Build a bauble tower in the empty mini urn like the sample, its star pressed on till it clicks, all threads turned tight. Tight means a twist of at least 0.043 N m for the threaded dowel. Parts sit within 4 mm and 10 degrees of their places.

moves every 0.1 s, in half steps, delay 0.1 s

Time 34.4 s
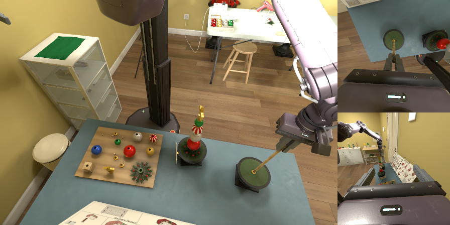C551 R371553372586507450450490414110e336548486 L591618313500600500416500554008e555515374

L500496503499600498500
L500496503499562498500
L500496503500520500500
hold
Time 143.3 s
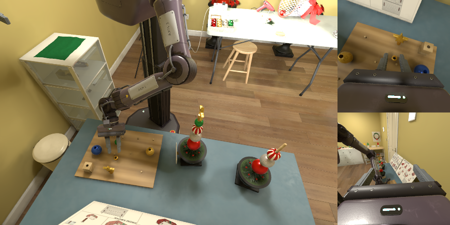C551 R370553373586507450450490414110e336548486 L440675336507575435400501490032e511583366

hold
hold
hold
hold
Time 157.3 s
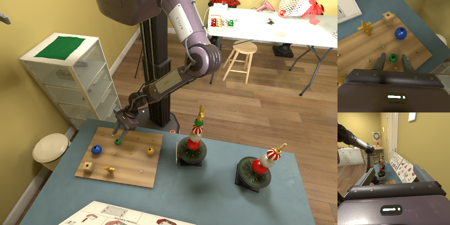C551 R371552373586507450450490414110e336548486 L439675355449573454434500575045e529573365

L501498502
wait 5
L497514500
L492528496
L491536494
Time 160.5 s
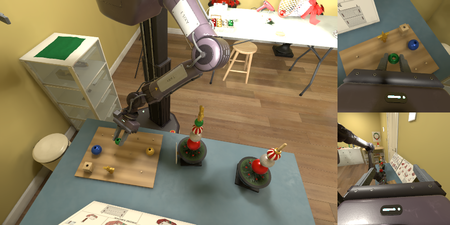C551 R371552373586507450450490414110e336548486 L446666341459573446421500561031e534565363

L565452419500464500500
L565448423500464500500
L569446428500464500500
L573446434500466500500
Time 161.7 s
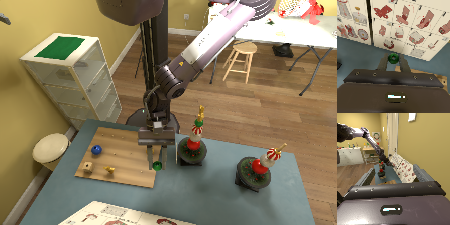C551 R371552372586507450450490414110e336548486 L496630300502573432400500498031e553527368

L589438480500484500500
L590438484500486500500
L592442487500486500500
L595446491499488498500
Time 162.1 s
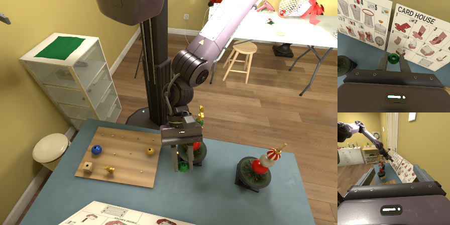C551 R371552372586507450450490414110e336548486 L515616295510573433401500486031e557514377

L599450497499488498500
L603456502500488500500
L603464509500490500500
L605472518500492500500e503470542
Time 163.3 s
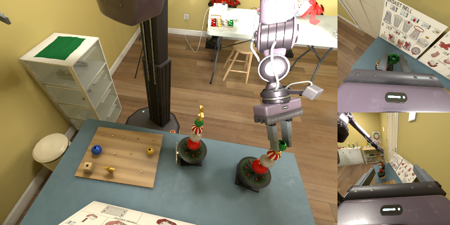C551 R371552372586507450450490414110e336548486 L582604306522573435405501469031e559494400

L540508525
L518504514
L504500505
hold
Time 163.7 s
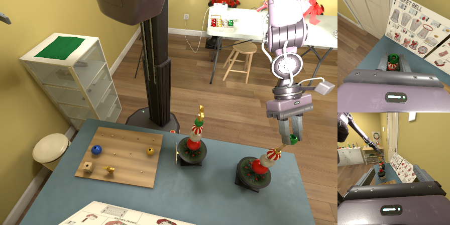C551 R371552373586507450450490414110e336548486 L592606312522573435405500469031e560496401

hold
hold
hold
L499498506
L499498506
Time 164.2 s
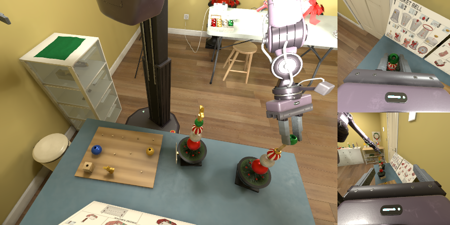C551 R371552372586507450450490414110e336548486 L592606312522573436405501469031e560496401

hold
hold
L498508501
L497518500
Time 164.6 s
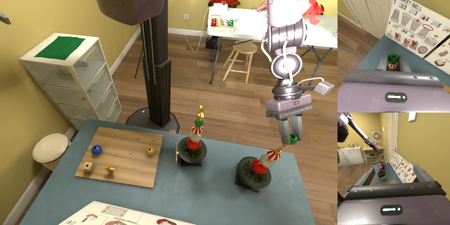C551 R371552372586507450450490414110e336548486 L592606312522573435405501469031e560496402

L498524501
L501528502
L500536503
L498542504
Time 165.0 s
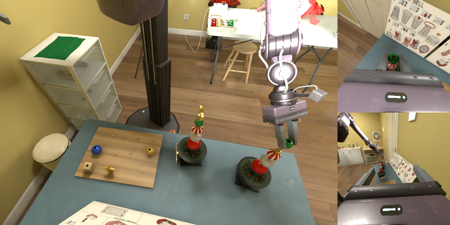C551 R371552372586507450450490414110e336548486 L592612311522573436405501469031e561499399

L500534503
L500522503500500500514
L501508504
L501500504
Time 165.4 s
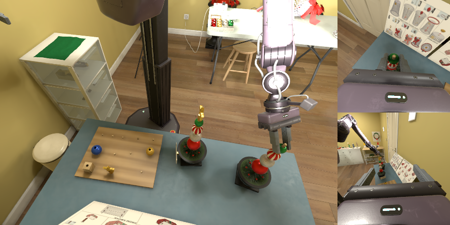C551 R371552372586507450450490414110e336548486 L592619311522573436405501469031e562504395

hold
hold
hold
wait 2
L495490516
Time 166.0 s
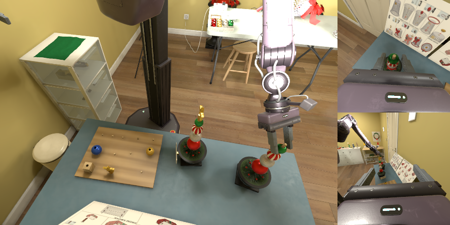C551 R371552372586507450450490414110e336548486 L592620312522573436405501469045e562504394

L487482534
L481474549498498501500
L472472550500496503500e494466536
L460480527504492505500e495478524
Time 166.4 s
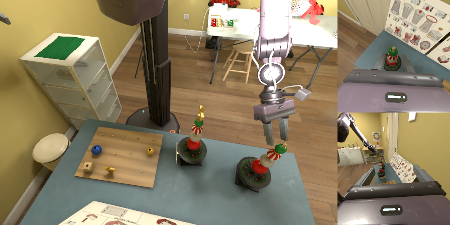C551 R371552372586507450450490414110e336548486 L589616319522573436405500467045e561500398

L448492493507486510500
L435504465511480512500
L422512450513474515500
L416514445515470517500
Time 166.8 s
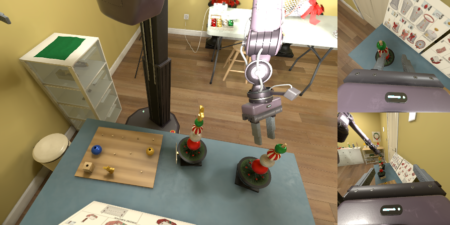C551 R371552373586507450450490414110e336548486 L576615316524579443410496456045e561497400

L411510446515470517500
L409512453515470517500
L405516460515470517481
L400520468513472515500
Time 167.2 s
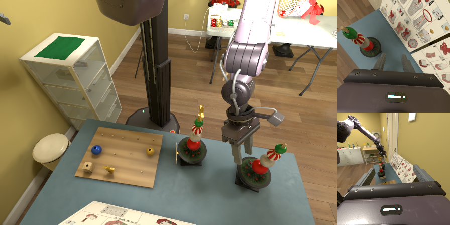C551 R371552372586507450450490414110e336548486 L556618303524587458424490436045e560506388

L398526478513472515500
L397530488513474515500
L396532496512474513500
L396534506511476512500
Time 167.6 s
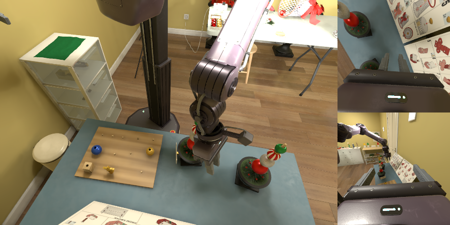C551 R371553372586507450450490414110e336548486 L533625298521594472440490421026e556521374

L397538515509478513500
L399540521509480513500
L397540525508482511500
L398540527507482510500
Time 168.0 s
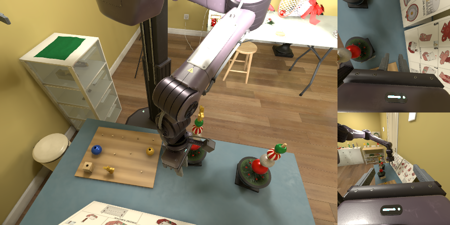C551 R371552372586507450450490414110e336548486 L511634301516597482455491411026e548534363

L401542527509484509500e444550464
L401544527509484509500
L400542526507484510500
L401544527506486508500
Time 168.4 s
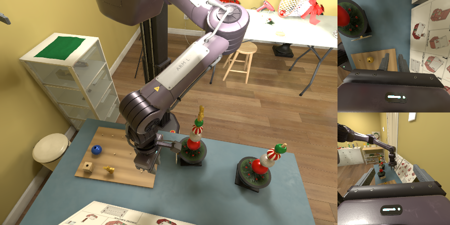C551 R371553372586507450450490414110e336548486 L488644306511599490468494406026e537545356

L402544529506488508500
L402544529506488508500
L403544526505488506500
L401544527505490506500
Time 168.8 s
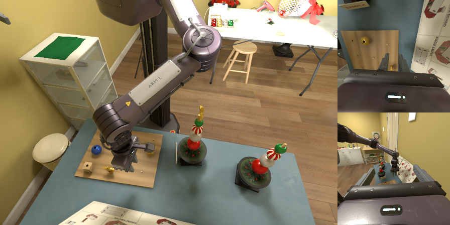C551 R371552372586507450450490414110e336548486 L467654312506600496477497403026e523556352

L404544528505490506500
L409542524502490506500
L418538523501492504500
L438528520502496503500
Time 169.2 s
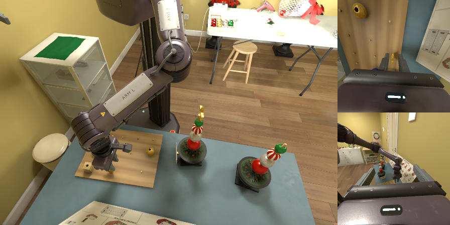C551 R371553372586507450450490414110e336548486 L445664317502600499485500401026e506565351

L459518512502496503500
L482508506
hold
hold
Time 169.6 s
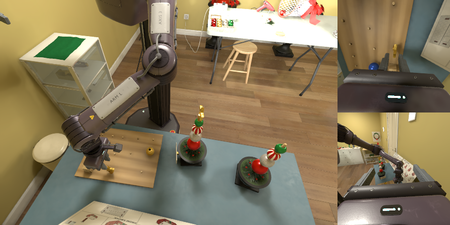C551 R371552373586507450450490414110e336548486 L438668319500600501487501401026e497568352

hold
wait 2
L503498500
hold
hold
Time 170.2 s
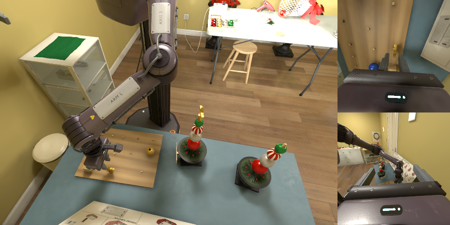C551 R371553373586507450450490414110e336548486 L438668319500600501487501401026e497568352

L501498502
hold
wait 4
L501512502
L503528500500502500500
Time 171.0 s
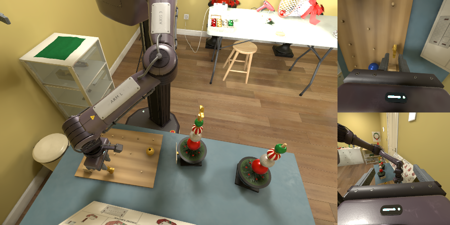C551 R371552373586507450450490414110e336548486 L438668318500600501487501401026e497568352

L503542500
L502546499
L501542502
L502532503
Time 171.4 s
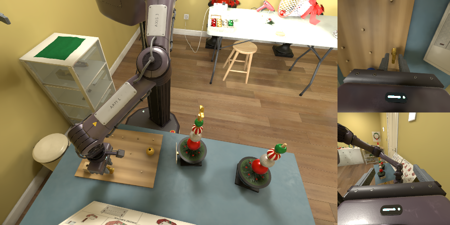C551 R371553373586507450450490414110e336548486 L438678318500600501486501401026e493571354

L502516503
hold
L501498502
L501498502498500501474
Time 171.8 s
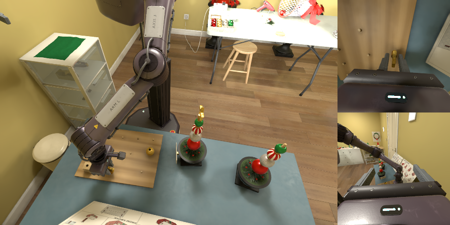C551 R371552373586507450450490414110e336548486 L438681318500600501486501401026e490573355

hold
hold
hold
hold
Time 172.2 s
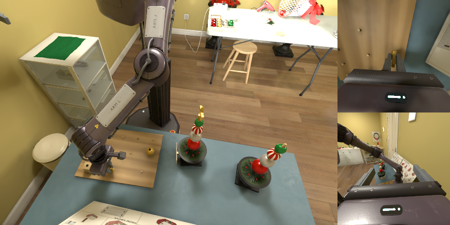C551 R371553373586507450450490414110e336548486 L438681318500600500486500401010e491573355

hold
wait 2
L502480503
L502460503
L506438501e519474481
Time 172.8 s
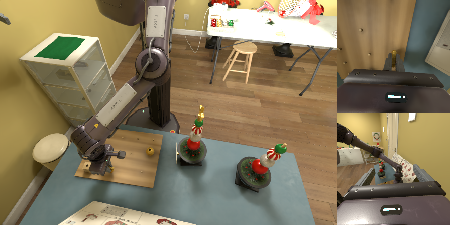C551 R371553373586507450450490414110e336548486 L438679318500600500486500401009e492573355

L513422501
L533420498502502499500
L557426493502504499500
L578434488500504500500
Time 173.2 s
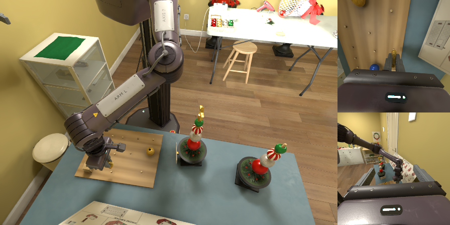C551 R371553373586507450450490414110e336548486 L443663317500600500485500401009e501566351

L591444486500506500500
L595446485
L595446485502504499500
L594448484500506500500
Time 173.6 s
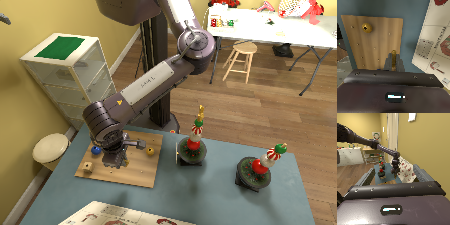C551 R371552373586507450450490414110e336548486 L462650314500600500482500402009e519558351

L593448485500506500500
L594446486500504500500
L595448488500504500500
L595448488500506500500
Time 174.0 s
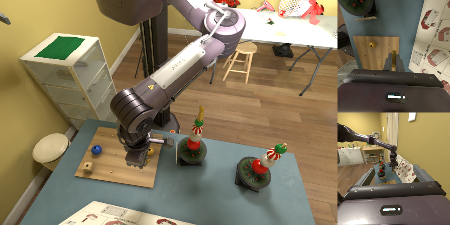C551 R371552372586507450450490414110e336548486 L483638310500600500478500402009e535547355

L596448490500506500500
L596450492500504500500
L595450495500504500500
L596450497502506499500
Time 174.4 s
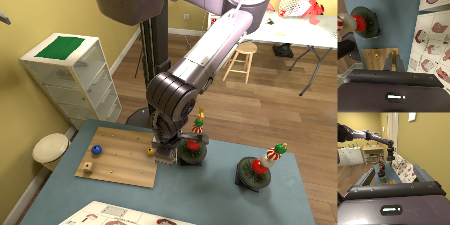C551 R371552372586507450450490414110e336548486 L505628307500600500474500403009e546536362

L598450498502506499500
L599452500500504500500
L598454503500504500500
L600456504500504500500e521472532
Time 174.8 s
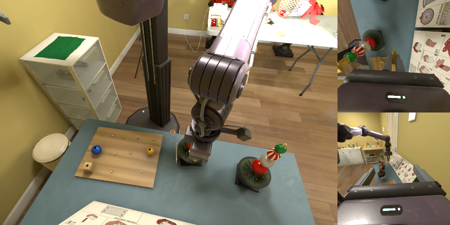C551 R371552372586507450450490414110e336548486 L526617306500600501470501405009e554525370

L601458506499504498500e517480527
L601462510499504498500e512474523
L601466510500504500500e505466516
L604470514500504500500e499464513
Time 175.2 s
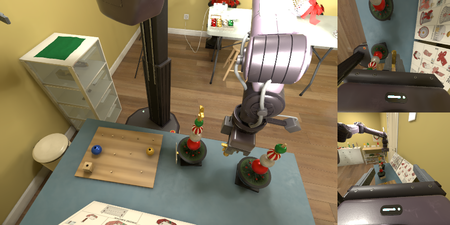C551 R371552372586507450450490414110e336548486 L549609307500600501467501406009e558518377

L605472512499504498500e496466508
L605476515499504498500
L605480518
L602486518500502500500
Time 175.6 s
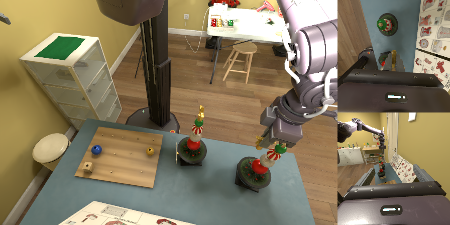C551 R371552372586507450450490414110e336548486 L572603310500600500464500407009e558511380

L593492519500502500500
L569496517
L545494512
L520496508
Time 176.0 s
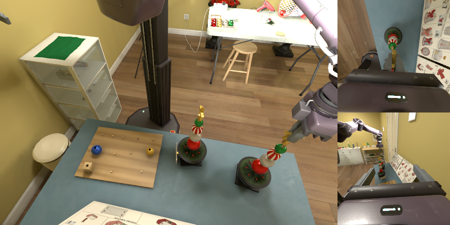C551 R371552372586507450450490414110e336548486 L590602313500600500464500407009e557511378

hold
hold
hold
hold
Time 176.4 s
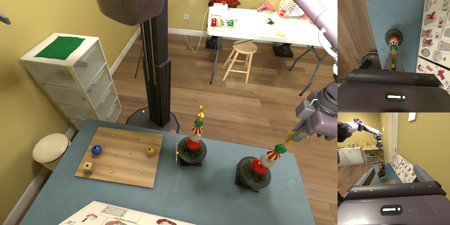C551 R371552372586507450450490414110e336548486 L592602313500600500464500407009e556511377

hold
L499498506
L497498507
hold
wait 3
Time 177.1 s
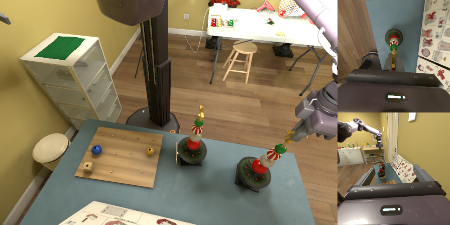C551 R371552372586507450450490414110e336548486 L591602313500600500464501407009e557511378

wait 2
L500508503
L500518503
L500520503
L500516503
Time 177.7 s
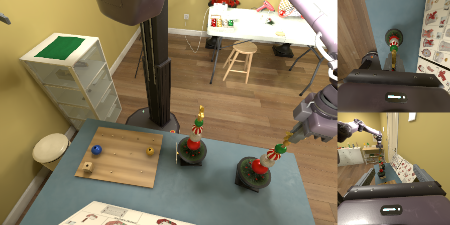C551 R371552372586507450450490414110e336548486 L591604313500600501464501407009e557512377

L498516504
L498516504
hold
L499504506500502500500
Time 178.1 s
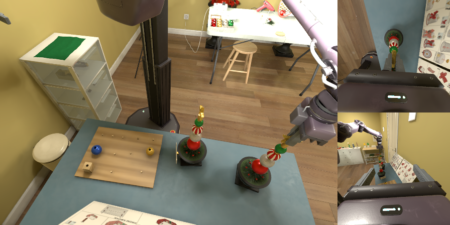C551 R371552373586507450450490414110e336548486 L591608313500600500464500407009e557514377

hold
L500504503
hold
hold
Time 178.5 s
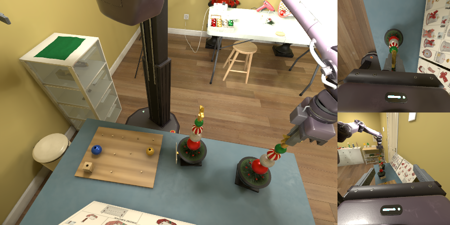C551 R371553373586507450450490414110e336548486 L591608313500600500463500407009e557514377

L498510504
L501518504
L501524504
L500528503
hold
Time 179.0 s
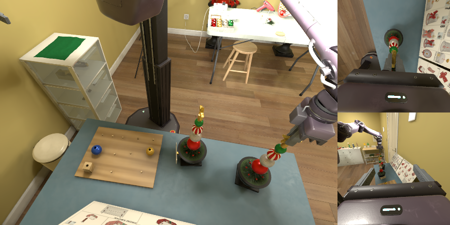C551 R370552373586507450450490414110e336548486 L591608313500600500463500407009e557515376

L500530503
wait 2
L500520503
L500512503
L500504503
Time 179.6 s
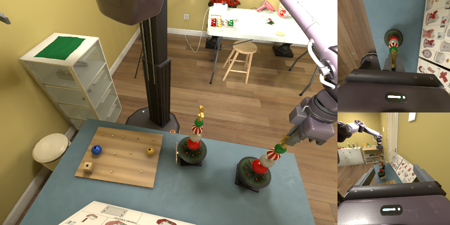C551 R370553373586507450450490414110e336548486 L591608313500600500463500407009e557515376

L500498503
L499496506
L499496506
hold
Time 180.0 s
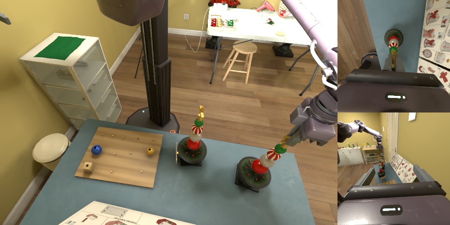C551 R371552372586507450450490414110e336548486 L592608313500600500463500407009e557514377

hold
L499496506500500500521
hold
hold
hold
